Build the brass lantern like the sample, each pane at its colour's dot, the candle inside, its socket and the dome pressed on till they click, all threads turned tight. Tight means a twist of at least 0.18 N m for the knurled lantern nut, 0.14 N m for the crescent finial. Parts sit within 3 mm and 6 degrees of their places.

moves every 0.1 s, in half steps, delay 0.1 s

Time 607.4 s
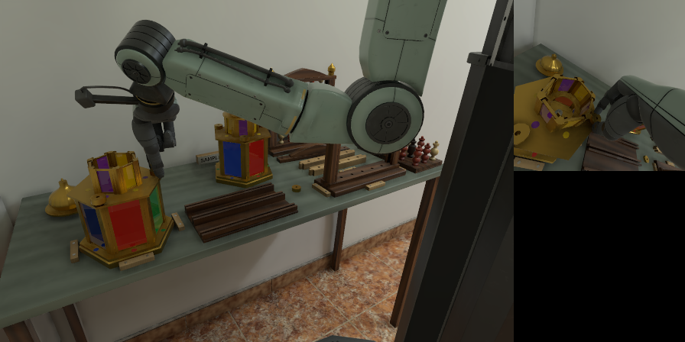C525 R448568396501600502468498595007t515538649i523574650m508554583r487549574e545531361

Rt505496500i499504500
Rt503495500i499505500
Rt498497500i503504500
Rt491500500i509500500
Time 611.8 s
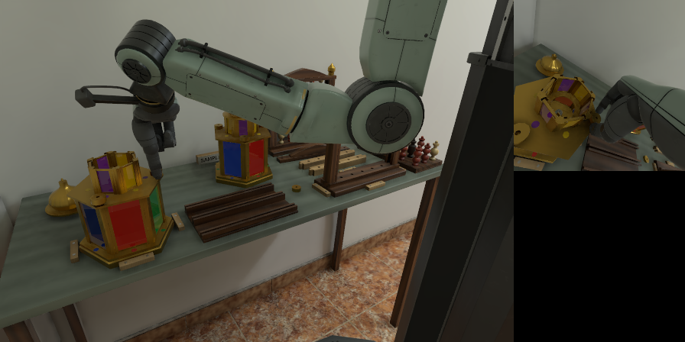C525 R448568396501600502468498595014t520533648i521579650m508554583r487549574e545531361

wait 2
Rm500500501
Rt499500500i499500500m499500503r500499504
Rr500499505
R500496500t499498500i499502500m500500503
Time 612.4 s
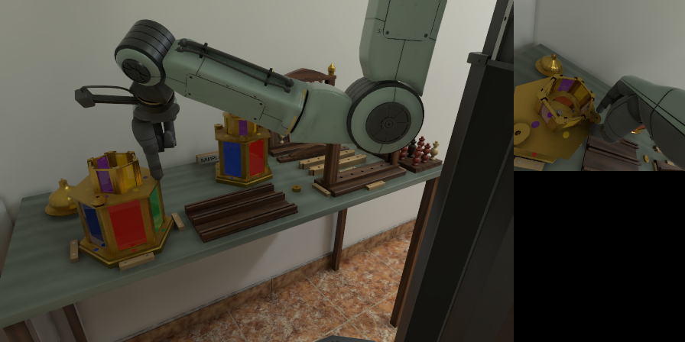C525 R448568396501600502468498595016t520532649i520581650m508554585r487549577e545531361

R502480503t500497500i500503500m500500502r500500502
R505460509t500497500m500500502
R515444526i500501500m500500502
R528436544m500499502
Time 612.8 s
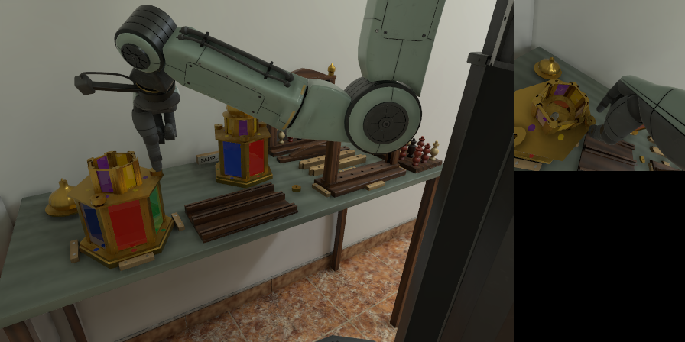C525 R449562397500600502468498595020t519529649i520583650m508554588r487548580e545531361

R542436561
R555438572
R563448574502496499500
R567462572502492499500
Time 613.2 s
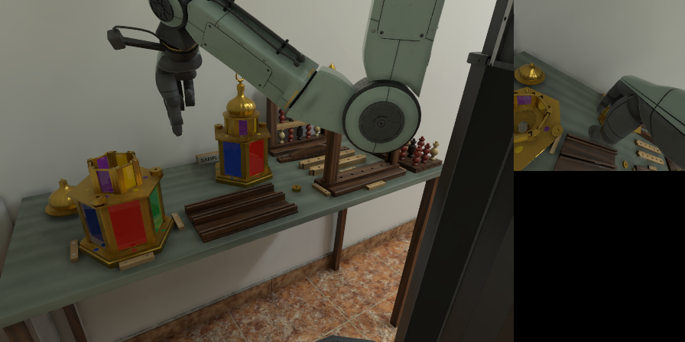C525 R459548411500600501467499595020t519529649i520583650m508553589r487548580e546531362

R569476569500492500500
R571488563500492500500
R571500556502492499500
R572512549502492499500
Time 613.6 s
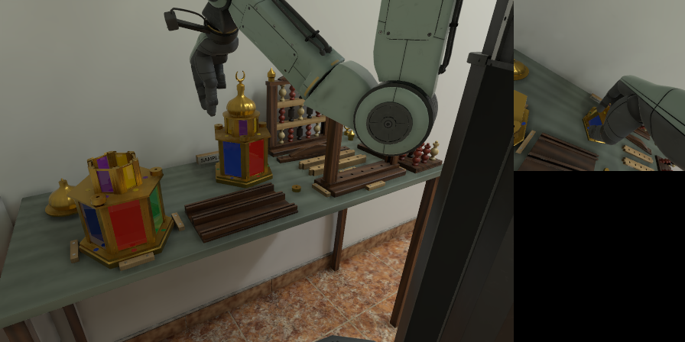C525 R475543426500600501461499592020t519529649i520583650m508553589r487548580e551531359

R572520544500492500500
R572530537500494500500
R574540532500494500500
R573552527502494499500
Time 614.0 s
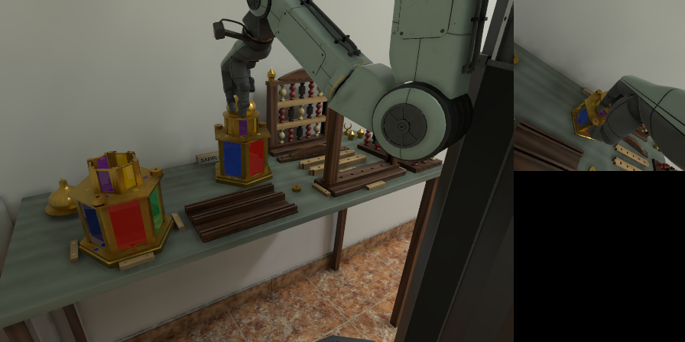C525 R491549435499600500455500589020t519529649i520583650m508553589r487548580e556531352

R577566522502496499500
R581578516
R578586508
R573590502
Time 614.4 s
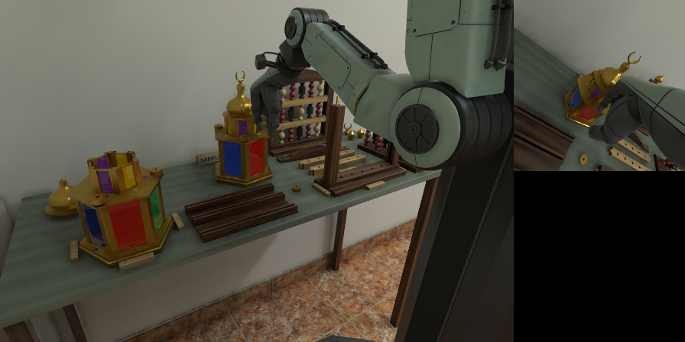C525 R508564440499600500453500588020t519529649i520583650m508553589r487548580e558529340

R567592496
R561592493
R550582490
R537568488
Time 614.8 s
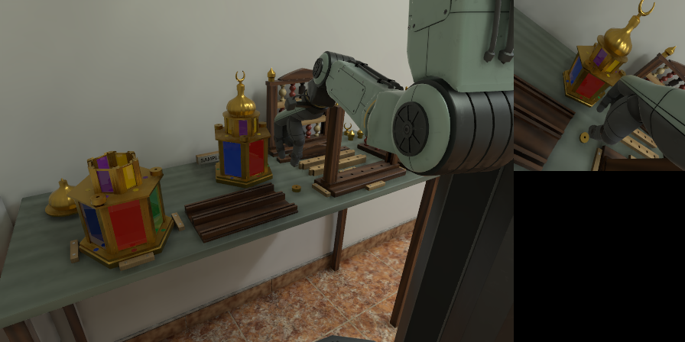C525 R523584439499600500453499588020t519529649i520583650m508553589r487548580e553527330

R526552490
R518536495
R508518498
hold
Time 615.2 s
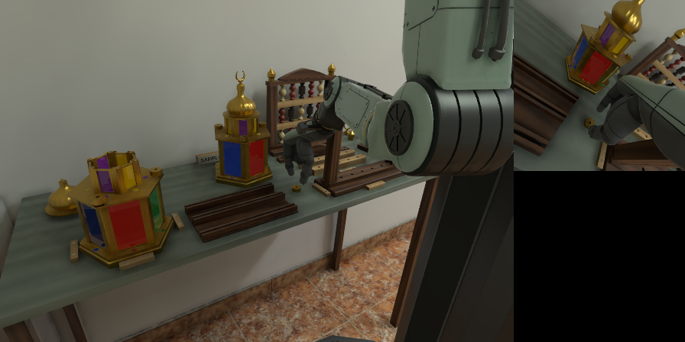C525 R528594437499600500453499588020t519529649i520583650m508553589r487548580e550526327

hold
hold
hold
R500510500499500498500
R500522500
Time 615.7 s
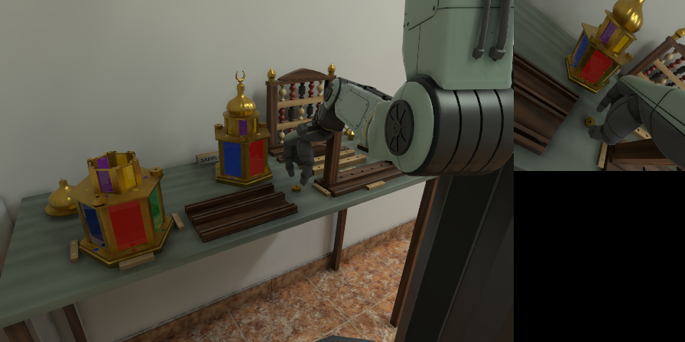C525 R528594437500600501453499588020t519529649i520583650m508553589r487548580e550526327

R498528501
R500528500
R500524500
R500516500
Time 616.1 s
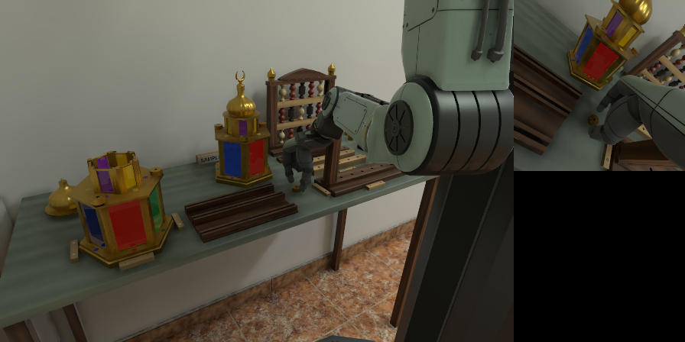C525 R528600437500600500453500588020t519529649i520583650m508553589r487548580e550526328

R500508500
hold
hold
Rt500502500i500498500
Rt500505500i500495500
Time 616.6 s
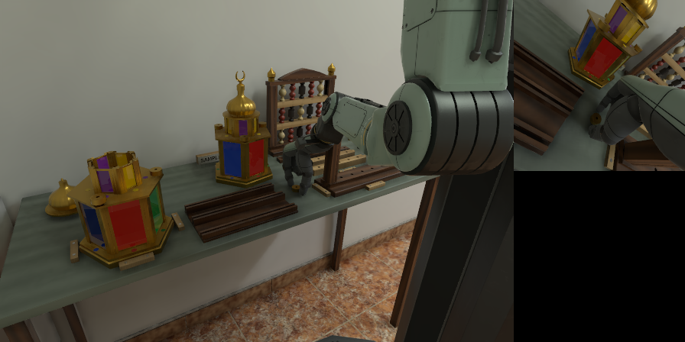C525 R528602437500600500453500588020t519529649i520583650m508553589r487548580e550526329

hold
Rt500504500i500494500
Rt500504500i501494500
Rt500504500i501494500
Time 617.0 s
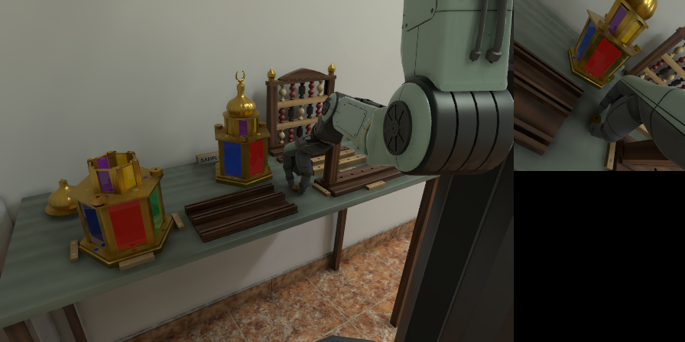C525 R528602437500600500453500588013t520534649i520579651m508553589r487548580e550526329

Rt500504500i501493500
Rt500501500i500495499
Rt500505498i501492497m500500498r500500498
Rt501508497i502490496m500500496r500500496
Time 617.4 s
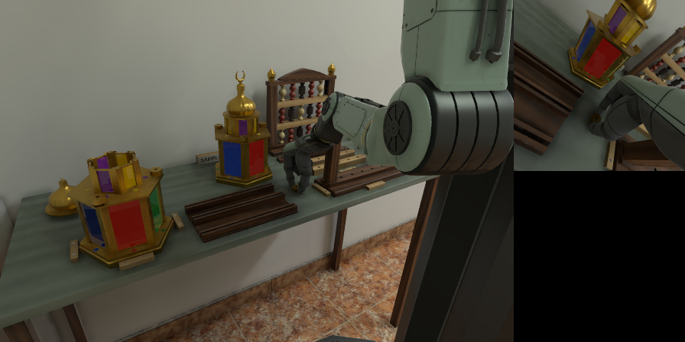C525 R528602437500600500453500588010t520535649i521576651m508553589r487548580e550526329

Rt501509497
Rt500510498i501491498m500500496r500500496
Rt500510498m500500496r500500497
Rm500500496r500500497
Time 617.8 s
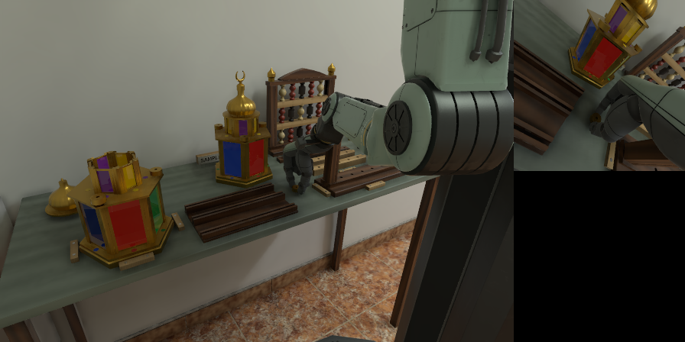C525 R528602437500600500453500588009t520536648i521574650m508553584r487548575e550526329

Rm500500496r500501497
R500498500
R497480499t501509498m500500496r500501497
R492460498
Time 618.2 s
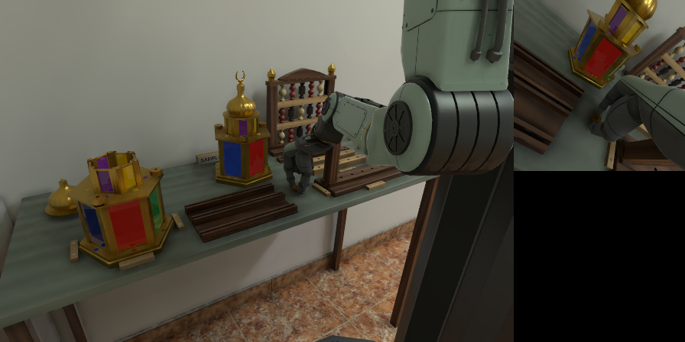C525 R528601437500600500453500588009t520536648i521575650m508553580r487549571e550526329

R472446491500494500500m500501497r500501497
R448438482498482501500
R425436474498464501500
R411438470500448500500m500500499r500501499
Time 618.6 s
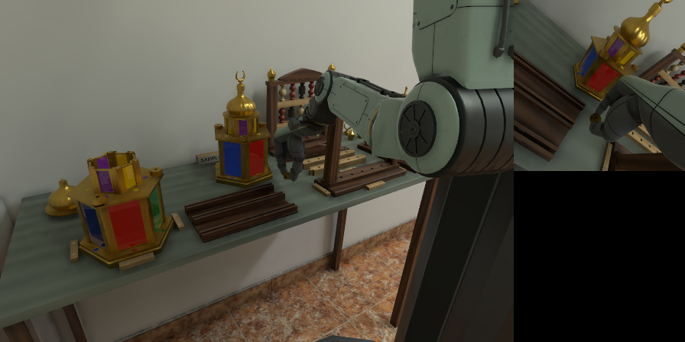C525 R519589434501600500445500583009t520536648i521575650m508554576r487550568e554526327

R405440467498442501500
R402442466498440501500
R400446467499438503500
R399446466498438504500
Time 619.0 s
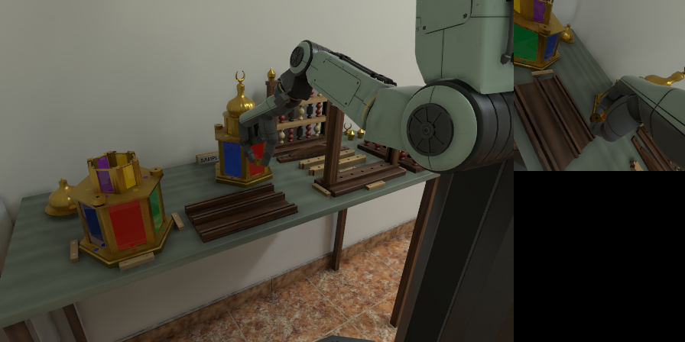C525 R499576427502600501415501552009t520536648i521575650m508554576r487551567e559527334

R399448466497440502500
R398450467497440502500
R395452466497440502500
R396454463497440502500
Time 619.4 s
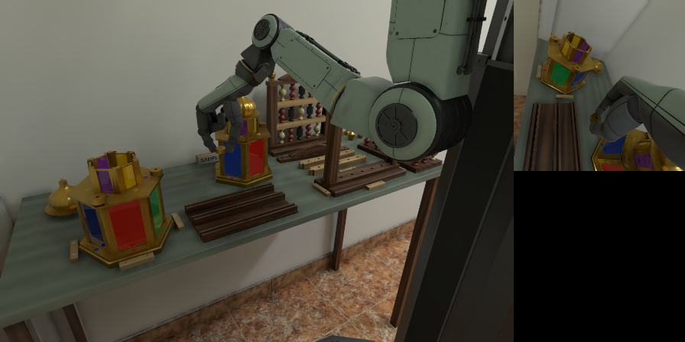C525 R477565419501600501400501509009t520536648i521575650m508554576r487551567e555531351

R396456463498440504500
R394458464498440504500
R392460465498438501500
R391464463498438501500
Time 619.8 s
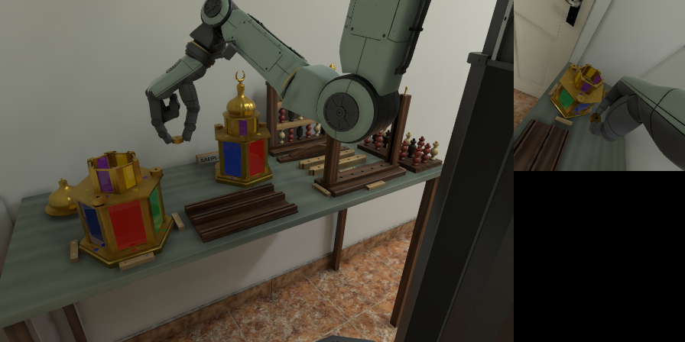C525 R454555411501600501407501464009t520536648i521575650m508554576r487551567e540531369

R390470462497440502500
R389478463497444502500
R391496463499462503500
R399516466499482503500
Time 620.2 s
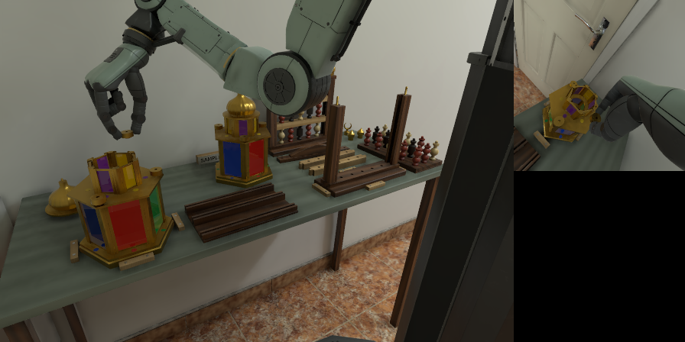C525 R430550402501600500430501429009t520536648i521575650m508554576r487551567e517524383

R425540474
R453556483499498503500
R477554492
R490540499
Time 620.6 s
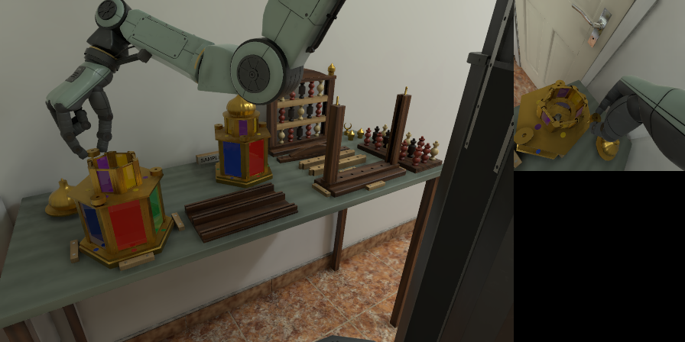C525 R416560397502600500434501425009t520536648i521575650m508554576r487551567e506519384

R498524501
hold
hold
hold
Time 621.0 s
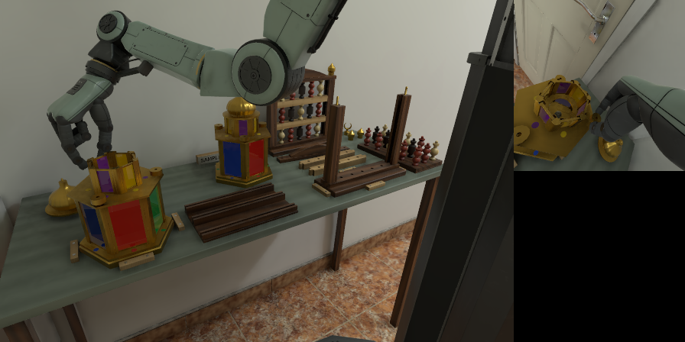C525 R415564397500600500434500425009t520536648i521575650m508554576r487551567e506519384

hold
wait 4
R499500498498500501500
R498502497498500504500
R498506497
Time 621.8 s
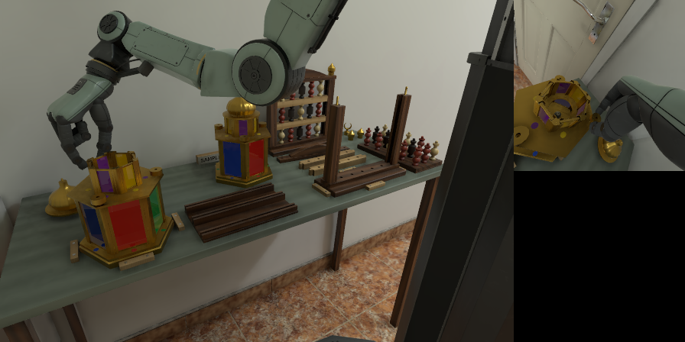C525 R415564397500600499434499425009t520536648i521575650m508554576r487551567e506519384

R499508498
R500510500
R500510500
R500510500
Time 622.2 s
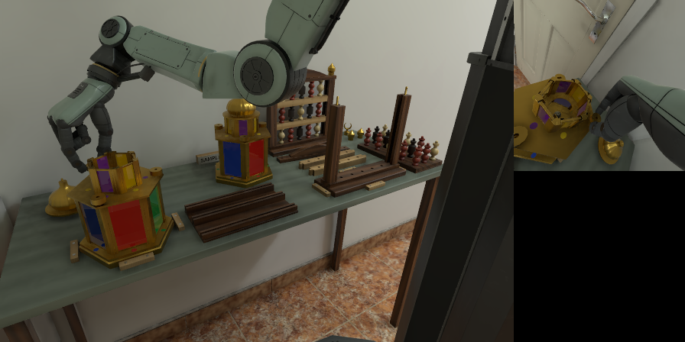C525 R414566396499600499434498425009t520536648i521575650m508554576r487551567e507520383

R500510500
R502508499
R500502500
hold
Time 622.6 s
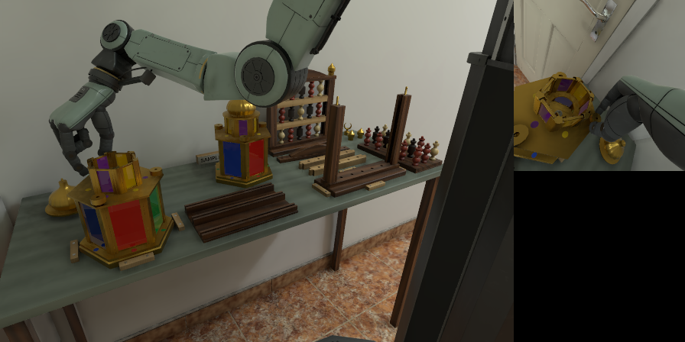C525 R415567396499600499434498425009t520536649i521574650m508554576r487551567e507520383

hold
Rt501504499i501496499m500500501r500500501
Rt500496500i500504500m500500503r500499502
Rt498495500i502505500m500500504r500499503
Rt492498500i507503500r500499503
Rt486503500i512498500m500500502r500500503
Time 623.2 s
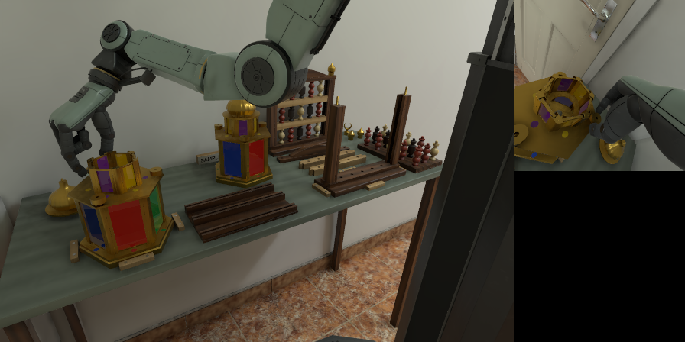C525 R415568396499600499434498425015t519532649i522578650m508554579r487550570e507520383

Rt484507500i514493500m500500502r500500502
Rt490508500i510492500r500500502
Rt498509500i502491499m500500502
Rt506510499i496490498
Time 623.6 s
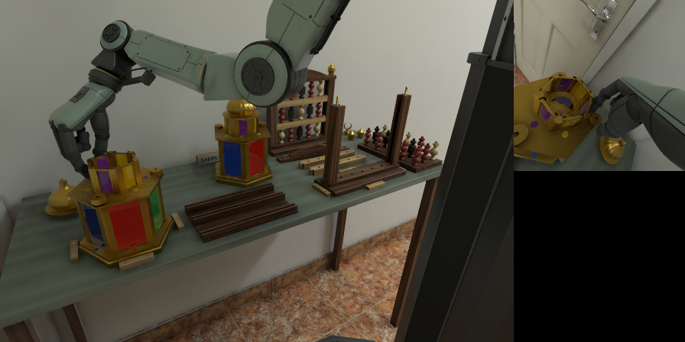C525 R415568396499600499434498425005t503539649i538571650m508554581r487550573e507520383

Rt509511499i494489497r500500501
Rt508505500i495493498m500500501
Rt508504500
Rt509504499i495494498
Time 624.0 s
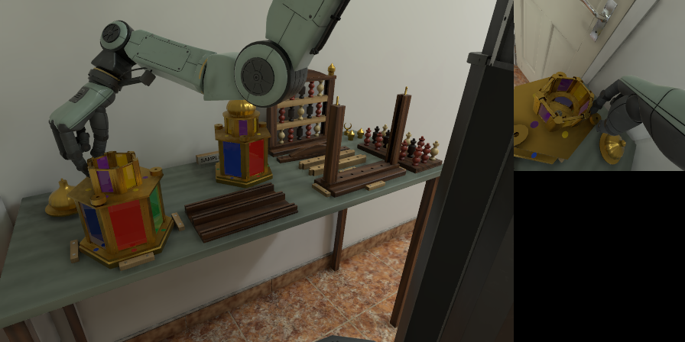C525 R415568396499600499434498425000t506543649i534568650m508554583r487550574e507520383

Rt510505498i494494497
Rt511505498i494494497
Rt512506498i494494497m500500501r500500501
Rt511508498i494493497
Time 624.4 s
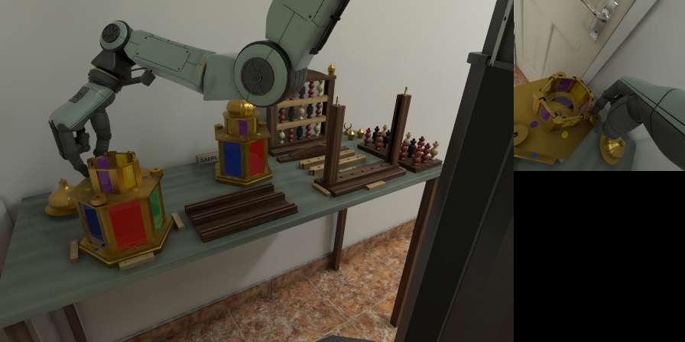C525 R414568396499600499434498425005t511538649i529572651m508554583r487550574e507520383

Rt511509497i495492497
Ri496491497
Rt504499500i497501500
Rt502496500i499505500
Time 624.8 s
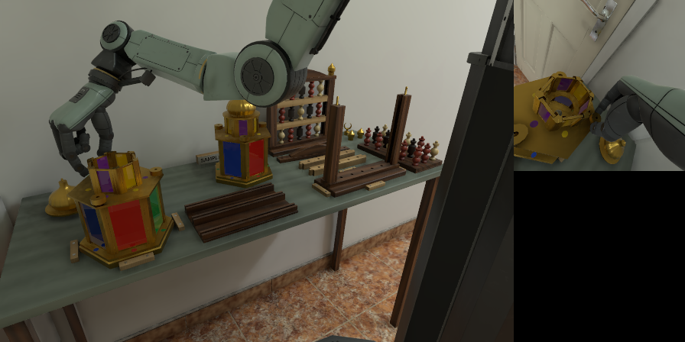C525 R414568397499600499434498425009t519536649i521574650m508554584r487550575e507520383

Rt501496500
Rt496498500i505503500
Rt489501500i511499500
Rt485506500i515494500
